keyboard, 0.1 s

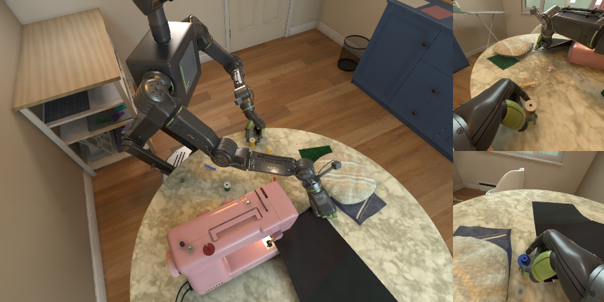R 364 867 320, 45 89 9, 20 -1 -98, 15, tips 15 26 125, 15 68 126, 6 44 74, -10 40 66, -22 39 60. L 82 849 649, -25 79 -56, -91 0 41, 14, tips 15 -27 124, 15 -68 125, 6 -44 74, -10 -40 66, -22 -39 60. Base. Camera 884, -4 82 57, 100 5 0

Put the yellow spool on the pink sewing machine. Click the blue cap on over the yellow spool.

R> x5 thumb 0 7 0 index 0 -6 1 L> x14 index 0 1 0
